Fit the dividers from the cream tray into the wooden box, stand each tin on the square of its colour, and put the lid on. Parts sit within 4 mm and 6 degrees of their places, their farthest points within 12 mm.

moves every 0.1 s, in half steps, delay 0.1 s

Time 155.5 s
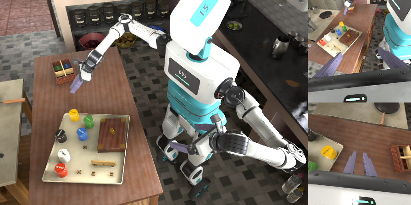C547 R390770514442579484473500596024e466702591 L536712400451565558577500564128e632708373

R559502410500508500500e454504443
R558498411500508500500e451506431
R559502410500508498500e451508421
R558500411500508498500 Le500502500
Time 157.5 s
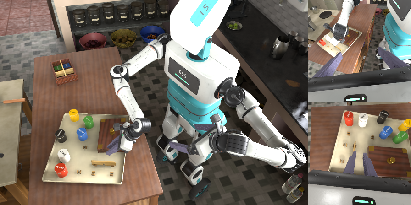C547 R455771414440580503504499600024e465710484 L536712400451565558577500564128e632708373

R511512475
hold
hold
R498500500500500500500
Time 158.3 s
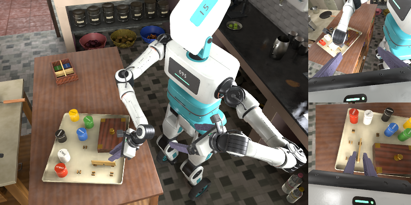C547 R457774410440580502504500600024e472712478 L536712400451565558577500564128e632708373

R478556501
R476558501
R480548503
R485532499
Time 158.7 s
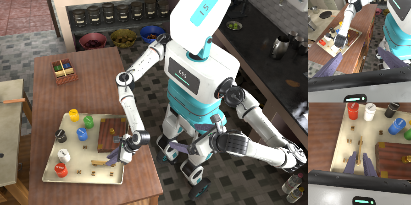C547 R452786410440580503504500600024e472717479 L536712400451565558577500564128e632708373

R494518499
hold
hold
hold
R500500500500500500476
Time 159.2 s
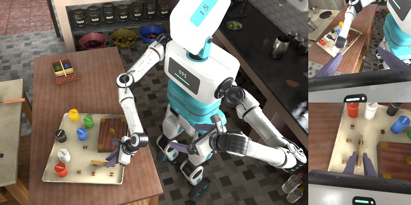C547 R451788410439580502504500600024e472718479 L536712400451565558577500564128e632708373

hold
hold
hold
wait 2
R500488500
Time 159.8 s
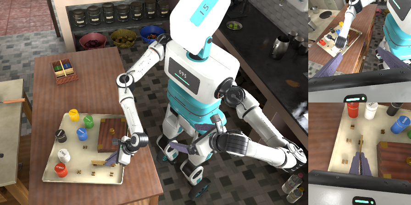C547 R451788410439580502504500600005e472718479 L536712400451565558577500564128e632708373

R500468500
R497444507
R491424516500498500500
R478426538500496500500
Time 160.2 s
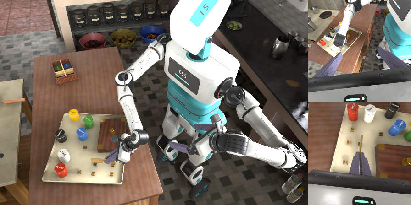C547 R451782410440580502504500600005e470715480 L536712400451565558577500564128e632708373

R464446566502494500500
R456468584502494500500
R453488591502494500500
R452498593500494500500
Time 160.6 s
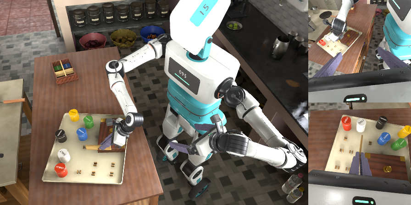C547 R443769426440580499498501600005e454708499 L536712400451565558577500564128e632708373

R452502593502494500500
R452502593502494500500
R451502591502494500500
R451502591500494500500
